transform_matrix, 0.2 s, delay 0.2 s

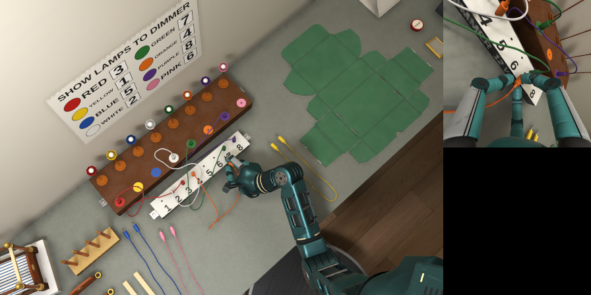R 485 -265 818, 71 -32 -63, -8 -92 38, 16, tips 0 -16 152, 14 8 152, -15 8 152. Base. Camera 352 89 2211, 13 -27 -96, -91 -41 0
matrix: 0.702 -0.075 0.708 0.485 0.224 -0.920 -0.320 -0.265 0.676 0.384 -0.629 0.818; gripper: 0.016; thumb: 0.000 -0.016 0.152; index: 0.014 0.008 0.152; middle: -0.015 0.008 0.152
base: 0.000 0.000 0.000

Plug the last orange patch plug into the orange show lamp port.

matrix: 0.711 -0.071 0.699 0.485 0.219 -0.923 -0.317 -0.265 0.668 0.378 -0.641 0.811; gripper: 0.011; thumb: 0.000 -0.011 0.152; index: 0.015 0.008 0.152; middle: -0.011 0.006 0.152
